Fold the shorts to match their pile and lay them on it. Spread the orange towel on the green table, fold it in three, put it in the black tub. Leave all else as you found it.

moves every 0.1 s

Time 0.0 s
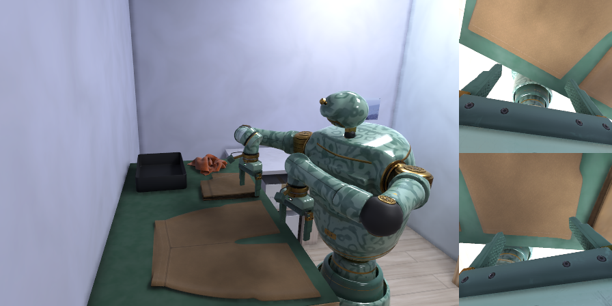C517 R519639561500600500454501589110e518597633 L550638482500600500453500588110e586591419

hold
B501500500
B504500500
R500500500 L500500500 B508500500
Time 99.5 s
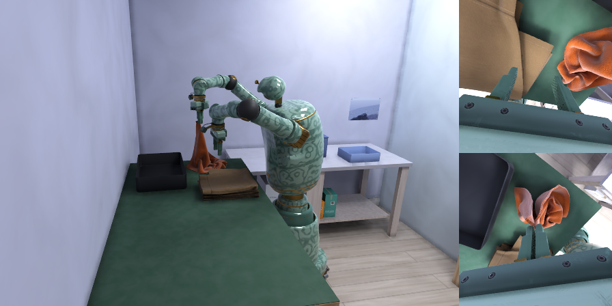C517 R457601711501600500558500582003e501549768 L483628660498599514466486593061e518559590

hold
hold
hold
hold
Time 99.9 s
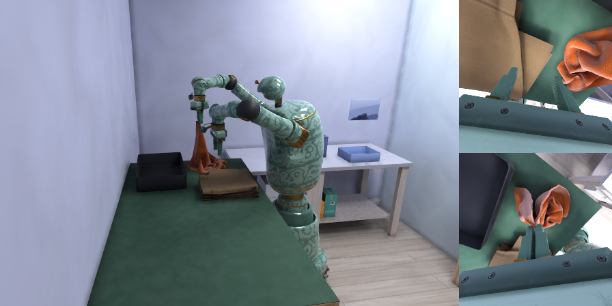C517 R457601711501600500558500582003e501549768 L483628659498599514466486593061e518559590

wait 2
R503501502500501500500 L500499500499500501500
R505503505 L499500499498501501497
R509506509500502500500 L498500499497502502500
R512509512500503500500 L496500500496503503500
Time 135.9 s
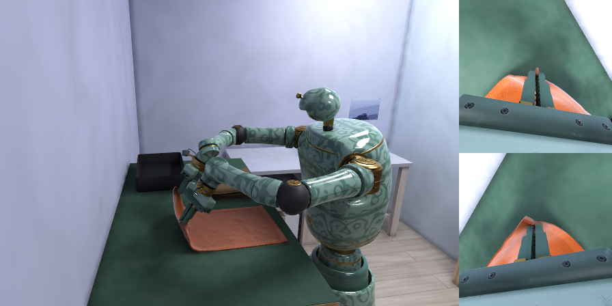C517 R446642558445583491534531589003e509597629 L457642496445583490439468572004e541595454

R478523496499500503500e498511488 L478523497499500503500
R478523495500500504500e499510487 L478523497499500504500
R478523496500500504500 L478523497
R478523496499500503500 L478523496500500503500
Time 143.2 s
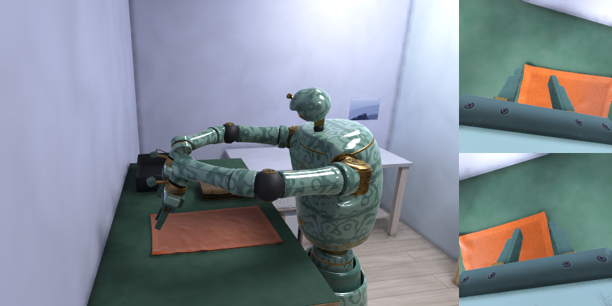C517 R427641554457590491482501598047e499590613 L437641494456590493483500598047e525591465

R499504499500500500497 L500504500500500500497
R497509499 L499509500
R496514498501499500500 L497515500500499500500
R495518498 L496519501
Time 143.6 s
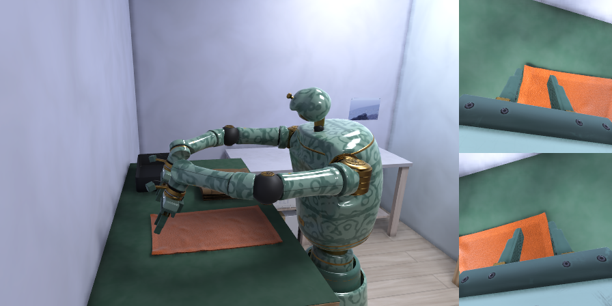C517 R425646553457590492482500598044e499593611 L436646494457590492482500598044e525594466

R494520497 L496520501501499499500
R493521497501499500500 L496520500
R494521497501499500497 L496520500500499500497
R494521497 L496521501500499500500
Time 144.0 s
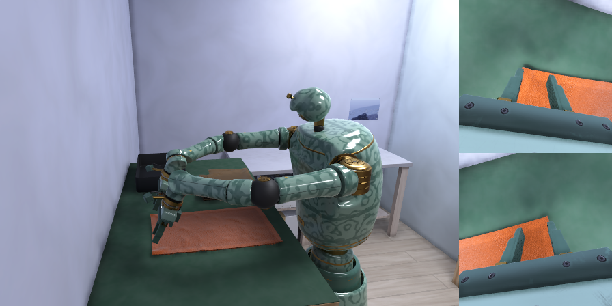C517 R422656552458590492481499598041e499598606 L434656494458590492480499598041e524599469

R494521497500499500500 L496520501
R494518497 L497518501501500500500
R495515498501500500500 L497515500
R497510499501500500500 L498511500
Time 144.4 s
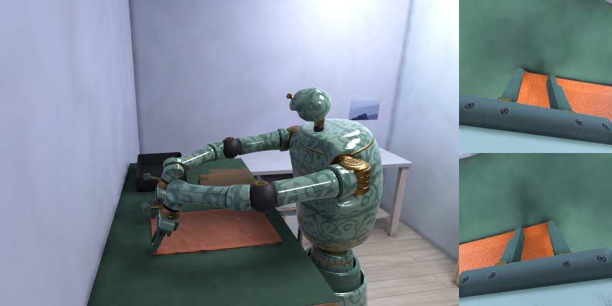C517 R419664551458591493480499598041e500604599 L432664494458591493480498598041e523604473

R498506499 L499506500500499500500
R499502500
L501500500500500500500
R501499500500500500500
hold
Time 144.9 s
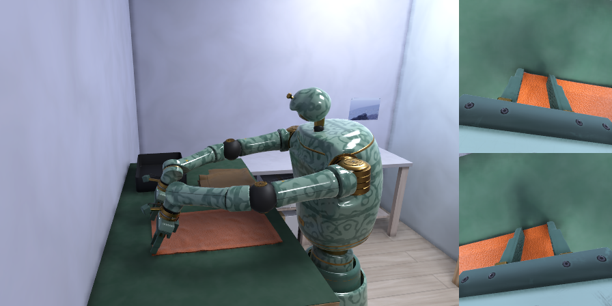C517 R419665551458591493480499598041e501605596 L432665494458591493480498598041e523605474

hold
R501501501 L501500500
R501502501 L501502500
R500503500 L500503500
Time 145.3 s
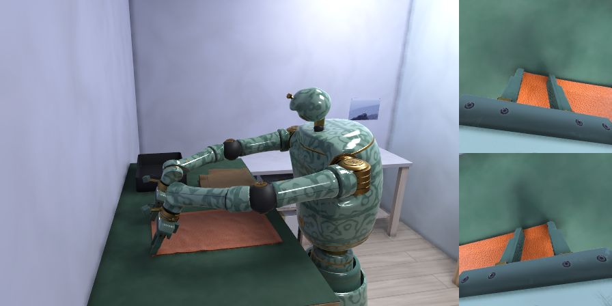C517 R419666551458591493480499598041e501605597 L432666494458591493480498598040e523605474

R500503499 L500503501
R501502500500500500497 L501502501500500500497
R501502500 L501503500
R500503501
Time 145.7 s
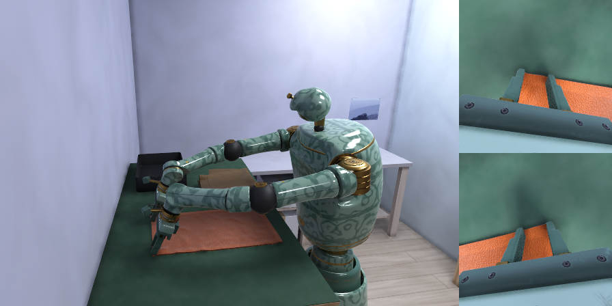C517 R419666551458590493480499598038e501606596 L432666494458591493480498598038e523606475

hold
L500503500
R500503501
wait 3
R500503499500500500494 L500503501500500500494
R501503498 L500503503
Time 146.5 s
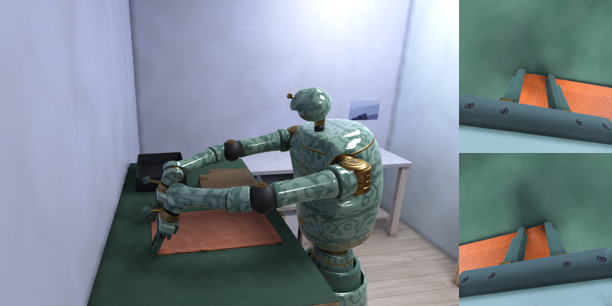C517 R419666551458590492480499598032e501606596 L432666494458590492480499598032e523606475

R501502496501500499494 L499503505
R501503495 L499503506500500499494
R501503495500500500494 L499503505
R501502495 L499503505501500500494
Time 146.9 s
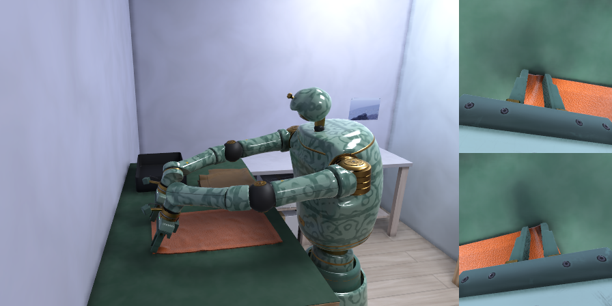C517 R419666549458590493480499598020e502606593 L432666496458591492479499598020e522606477

R501503495500500500494 L499503506
R502503493 L499503506500500500494
R501503494500500499495 L500503506
L500503504500500499495
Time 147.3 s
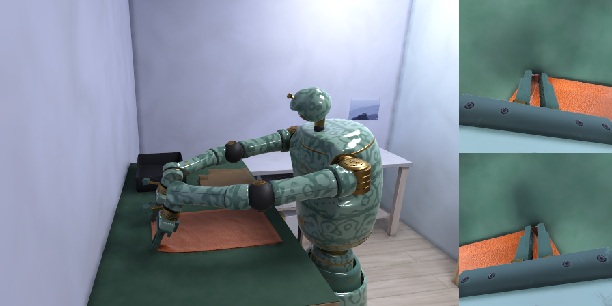C517 R420666547458591493480499598009e503606590 L432666498458590492479499598009e522606478

R501502499500500500497
L500503501501500500497
R500503500500499500497
L500503500500501500497
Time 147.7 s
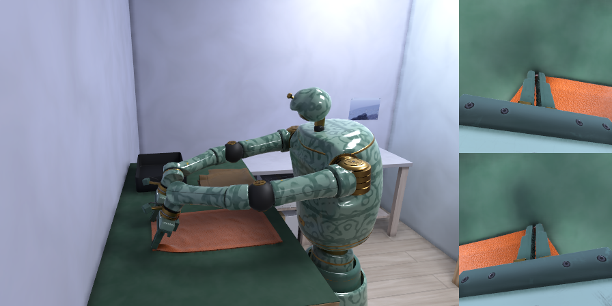C517 R420666547458590493479498598004e503606591 L431666498458590493479498598004e522606478

hold
R500502500500500500504
hold
hold
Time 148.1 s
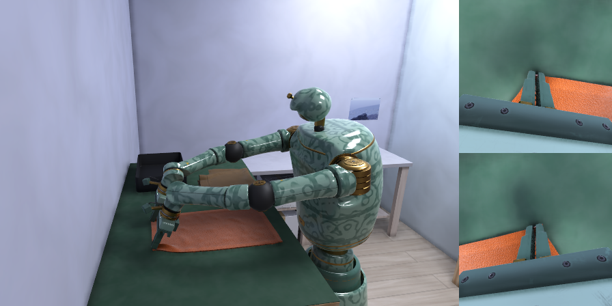C517 R420666547458590493479499598004e502606591 L431666498458590493480499598004e522606478

L500503500500500499504
R500501500 L500501500
R501498500 L501499500500500500500
R503493500 L503493501
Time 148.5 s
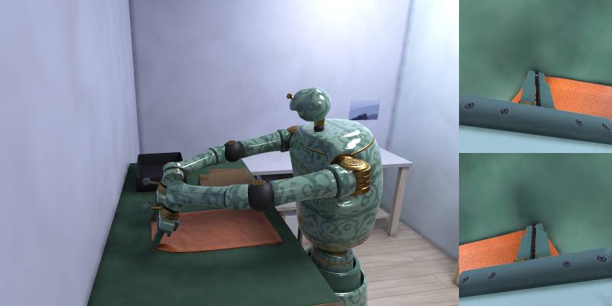C517 R420666547458590493479498598004e502606592 L432666498458591493480499598004e522606478

R505486501 L505486501
R508480502 L508480502
R510477502 L510478502500500501500
R512477502500501501500 L512478503500499501500
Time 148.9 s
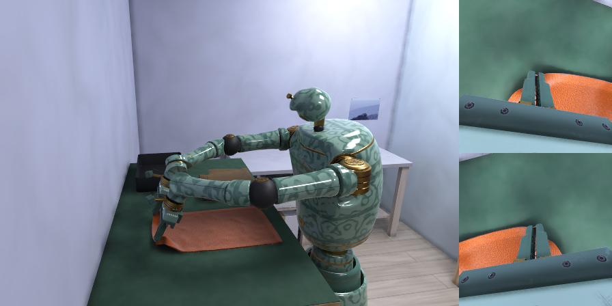C517 R423657547457590493480498598004e500601600 L435657499457590492480498598004e523601472

R513477502500501502500 L513478503500499501500
R515478503500500502500 L515478503500500502500
R517479504 L517478502
R519480504500500501500 L519480503499500502500
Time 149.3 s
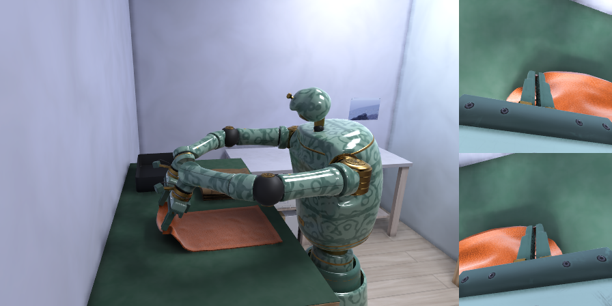C517 R430648549455589492480498598004e499594609 L442648501455589492479498598004e525595465

R520482505499500502500 L520483504
R520485505499500502500 L520485504500500502500
R520488505500500502500 L520487504500500502500
R522490504500500502500 L522490503500500502500
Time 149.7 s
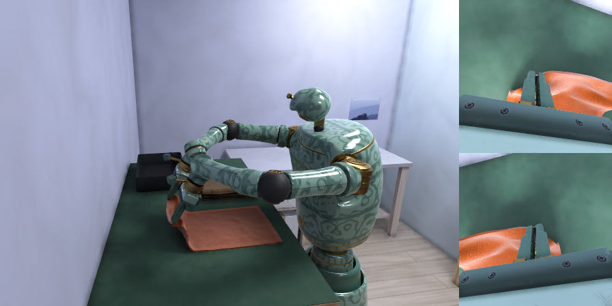C517 R439642551451587492480498598004e499588619 L450642503452587491479498598004e529590458

R523491505500500503500 L523491504499500503500
R524491505499500503500 L524492505499500503500
R525493505499500503500 L525492505500500503500e507497489
R525494505500500503500e503497514 L525494505500500502500e507498489
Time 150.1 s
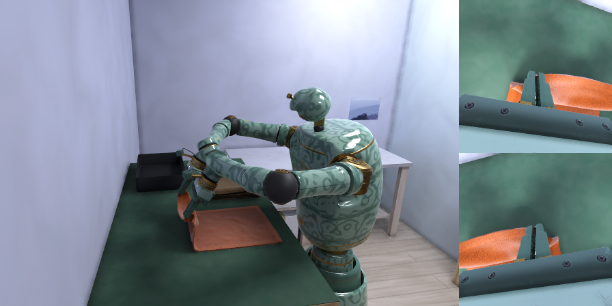C517 R449638553447584490480498598004e501585626 L461638505447584491479497598004e532587452

R525496505500500502500 L525497504499500502500
R525499505500500502500 L524499504499500503500
R525502505500500503500 L524501505499500503500
R525504505499501503500 L525504505500500503500
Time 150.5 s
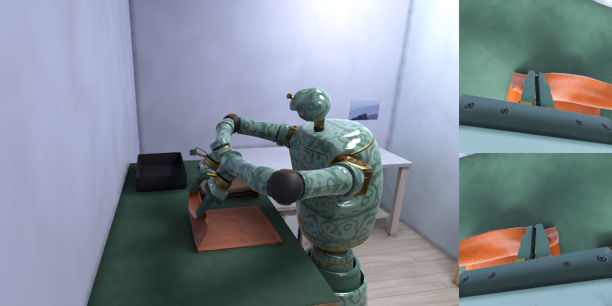C517 R460638555443582490480498598004e502584631 L472638507443582490479498598004e535585449

R524507505499500503500 L525507505500500503500
R524509505500500503500 L524509504499500503500
R523510505500500503500 L523510504499500503500
R522512505500500502500 L522512504
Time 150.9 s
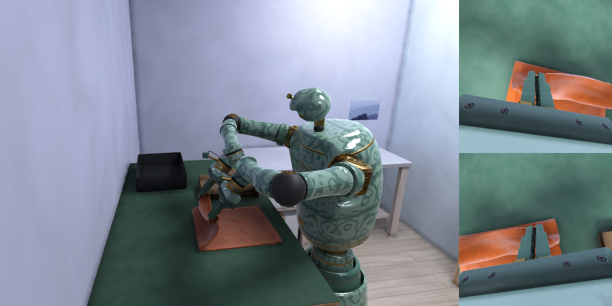C517 R470642557439579489480498598004e502584634 L482642509440579489480498598004e536586447

R520513504500500502500 L520512504500500502500e499499502
R518514504499500503500e499498497 L518513504499500503500e498494504
R517515503499500503500e499494494 L517515504499500503500e496493507
R516517503500500502500e499495491 L516518503500500502500e495493509
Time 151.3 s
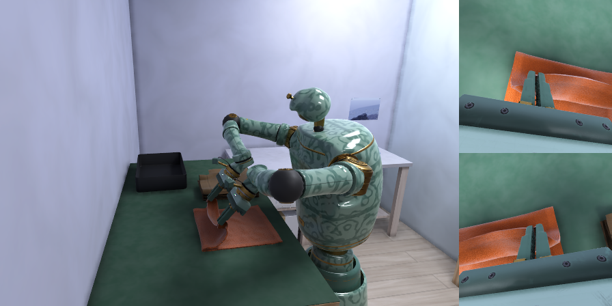C517 R478649558436576488480498598004e502584633 L490649511436576489480498598004e535584449

R515520503500500502500e498494487 L515520503500500502500e493485516
R513520502500500502500e498486481 L513521503499500502500e490474526
R511519502500500502500e500477473 L511519502499500502500e489468534
R509515503e502476472 L509515501e492471534
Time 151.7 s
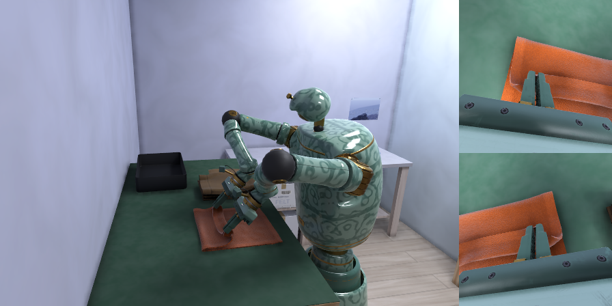C517 R483658559434574488480498598004e502578625 L495658512434574488480498598004e531575459

R506510502500501500500e502482479 L506510500500500501500e495480526
R503505501500501500500e502489486 L503505500e497489514
L501501500e499495507
hold
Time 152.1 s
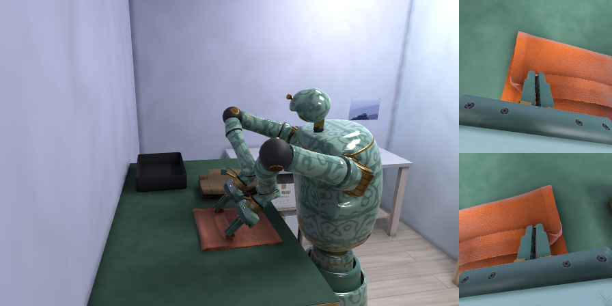C517 R484660560433574489481498598004e502573619 L496660512433574488480497598004e529569467

hold
R500499500
hold
hold
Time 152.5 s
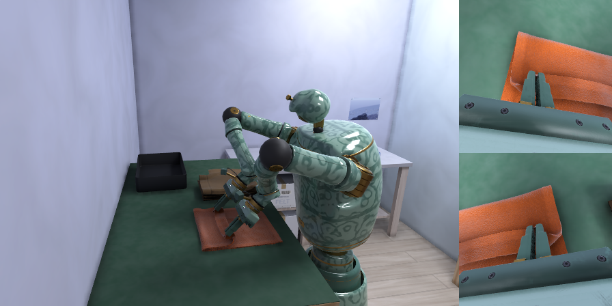C517 R484660560433574489481498598004e502573619 L496660512433574488480497598004e530569467

hold
hold
R499498500 L499497500
R497496500 L497495499
R494491499500500499500 L494491499500500499500
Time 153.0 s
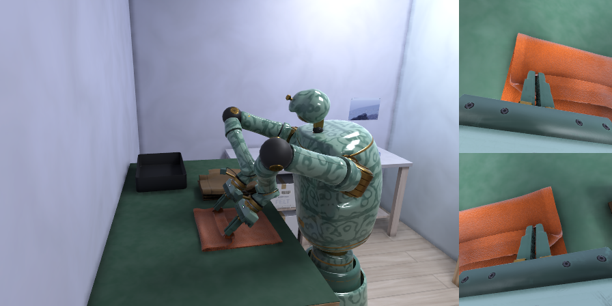C517 R483659560433574488480498598004e502572619 L495659512433574488480497598004e530568466

R492487498 L492487498
R489484498500500499500 L489484498500500499500
R488483498 L487483498500500498500
R486483497500500499500 L486483497
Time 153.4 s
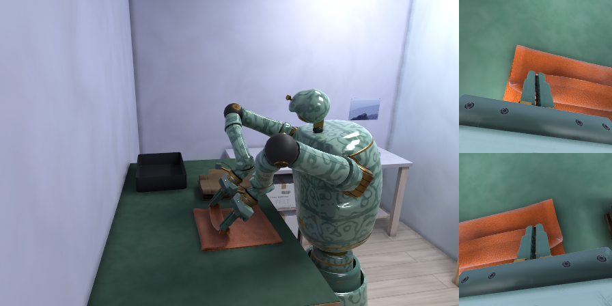C517 R478653559435575488480498598004e504569623 L490653511435575488480498598004e533564463

R486483497501500498500 L486483497501500499500
R486483497501500498500 L486483497501500498500
R486483497500500498500 L486483497500500498500
R485482497500500498500 L485482497500501498500
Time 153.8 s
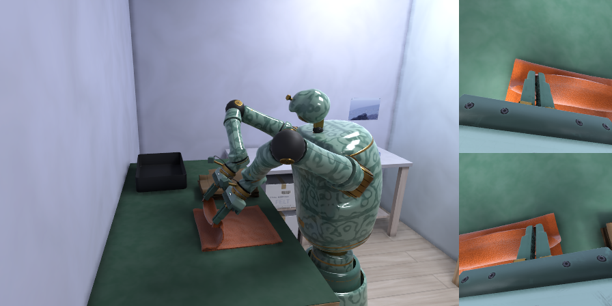C517 R472646557437577489480498598004e506565626 L484645509437577489480498598004e537560460

R485481498 L485481497500500498500
R485481497500500498500 L485481497500500498500
R484482497501500498500 L485482498500500498500
R483485496501500498500 L484485497501500498500
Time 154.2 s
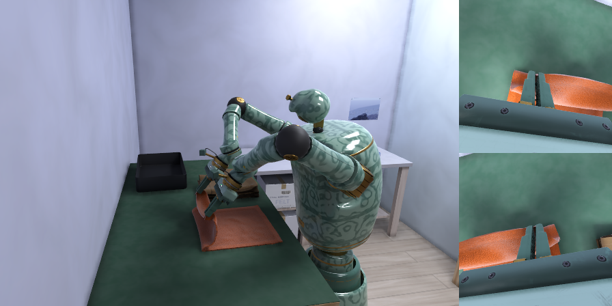C517 R465638556440579489480498598004e508562627 L477637508440579489480498598004e540557459

R483489496500500498500 L483489496501500498500
R483494496500500498500 L482494496500500498500
R482498497 L481498497
R482502497500500499500 L482501497500500499500
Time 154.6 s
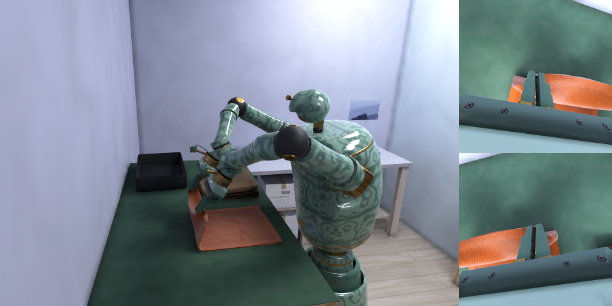C517 R457635554442581490480498598004e507563625 L469635506442581490480498598004e539558459

R484503497 L485504497
R489503497 L490504498
R495502499501500500500 L494502499500500500500
R498500500
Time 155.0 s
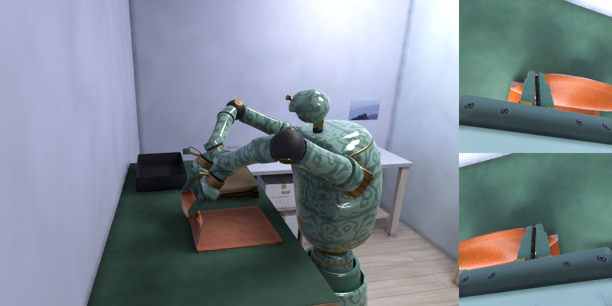C517 R452636553443582490480498598004e506565623 L463636505443582490480498598004e537561460

R500500500500500500500 L500499500
hold
hold
hold
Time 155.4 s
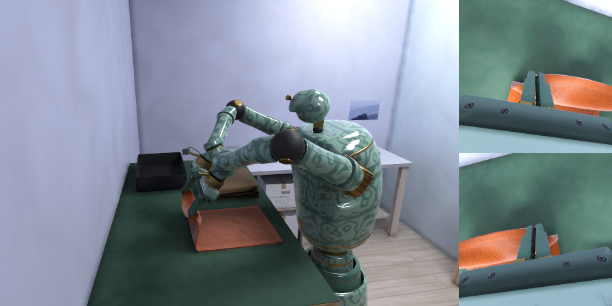C517 R451637553443582490480498598004e505566623 L463636505443582490480498598004e537561460

hold
R501498500
hold
hold
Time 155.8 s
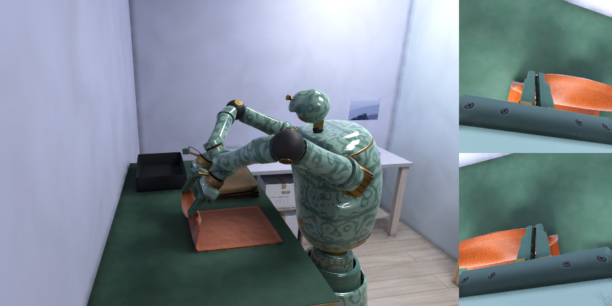C517 R451636553443582490480498598004e505565623 L463636505443582490480498598004e537561460

R500499500
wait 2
R501499500
R502499500 L502500500
R504499501 L504500501
R508499502 L508499502
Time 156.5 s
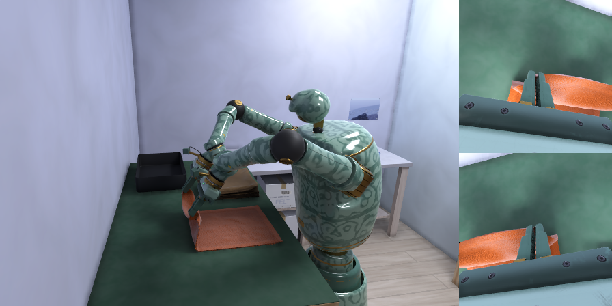C517 R452636553443582490480498598004e506565623 L464636505443582490480498598004e537561460

R513500503500500501500 L513500503
R517502503 L516502503500501501500
R518505503500500502500 L517505503500501502500
R517509503500500503500 L517508503500500503500
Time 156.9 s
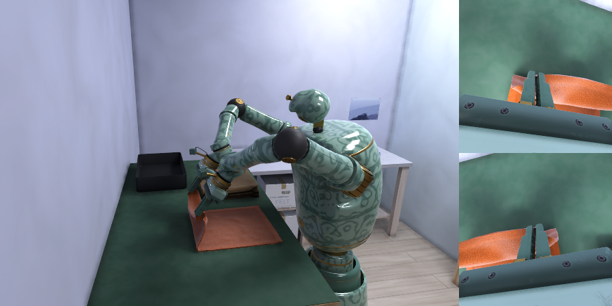C517 R459637554441580490480498598004e507564625 L470638506442581490481498598004e538560459

R516512504 L516512503499500503500
R515515504499500502500 L515515503499500502500
R514517503499500503500 L515517503500500502500
R515517503500500503500 L515517503500500503500
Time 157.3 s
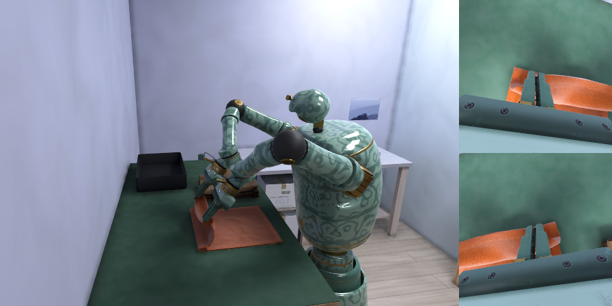C517 R465644556438578489480498598004e506566625 L477644508439578490480498598004e537561459

R515515503500501502500 L515516503499500503500
R515514503500500502500 L515514503499500502500
R515515503500500502500 L515514503500500502500
R516515503499500502500 L515515502500500502500
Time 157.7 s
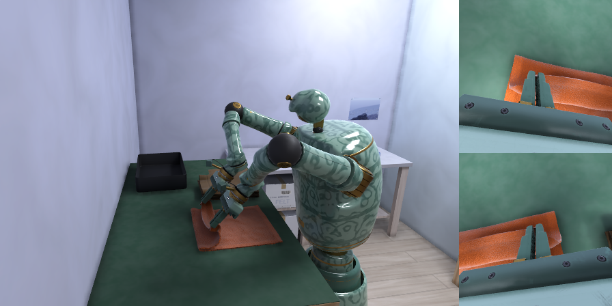C517 R471651557436576489480498598004e504568624 L483651509436576489480498598004e534564461

R515514503500500502500 L515515502
R514513503500500502500 L515513503500500501500
R513512503 L513511503500500502500
R510509502500500501500 L510509502
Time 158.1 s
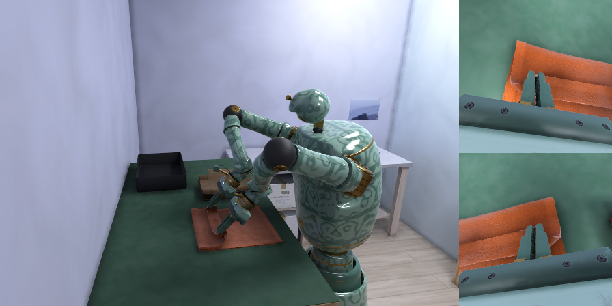C517 R477657559434574488480498598004e503571621 L489657510434574489481497598004e532568463

R506506501 L506506501499500501500
R504503501 L504503501
hold
hold
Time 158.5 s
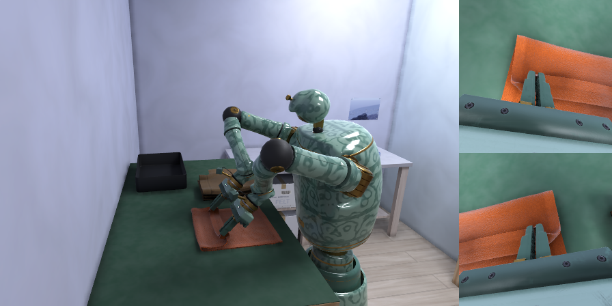C517 R479659559433574488480497598004e502572620 L491659511433574488481498598004e530569465

hold
R500499500
R500499501500500501510 L500499499500500500510
R500499502500500501503 L501499498500500500504
R500499503500500500506 L501500497500500500515
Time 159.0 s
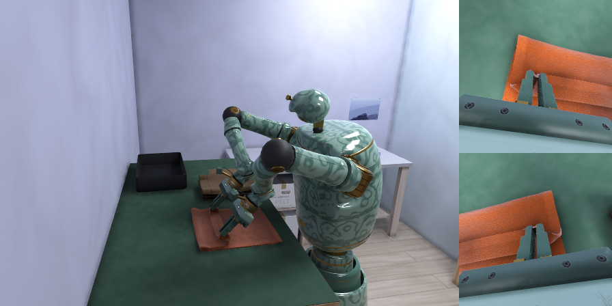C517 R479659559433573488480497598008e502572620 L491659510433574488481498598007e531569465

R500499505 L501500495
R499500507500500500516 L502499493500500501517
R499500507 L502499493
R500499506499500501505 L501499494501500500505
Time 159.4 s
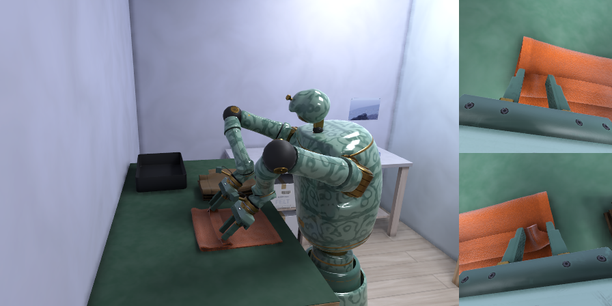C517 R479659562433573488480498598042e503572623 L491659507433573489481497598042e532568462

R500499504 L501499496
R500500502
hold
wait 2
R501499500
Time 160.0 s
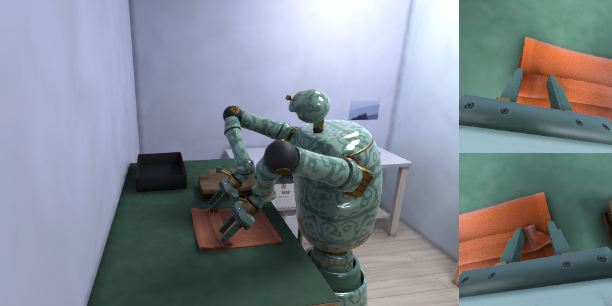C517 R478659563432573488480498598042e503572624 L491659507433573489481497598042e532568461

R500499499501500499503 L499499500500500500503
R499498497501500497500 L498499501500500498500
R497497494501500495506 L495498503500500495505
R495497491501500492500 L492497505501500492500
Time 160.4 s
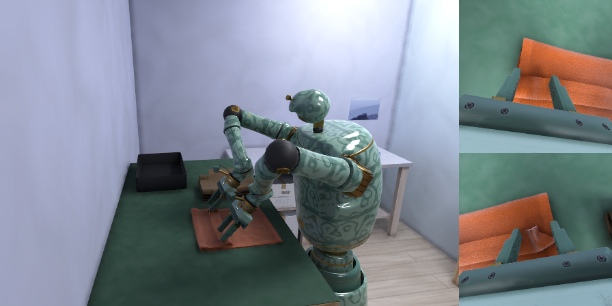C517 R477658561437577489480498598051e503572624 L490658507437577489480498598050e533568461

R494497488502501489508 L490497506502500489509
R493497487503500487500 L489497506502500487500
R493498487503500486508 L489498505502500486508
R493499489502500486500 L490499505502500486500
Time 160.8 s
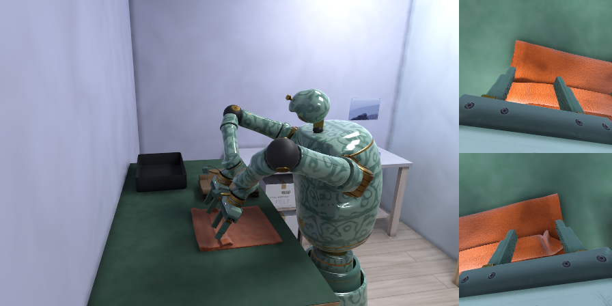C517 R474657556453588493480498598067e503571622 L485658510453588491480499598067e533567460

R494500492502500486506 L492500503502500486505
R494500495503500486500 L493501501502500486500
R494502497503500486503 L494502500502500486504
R494503498502500486500 L494503499503500486500
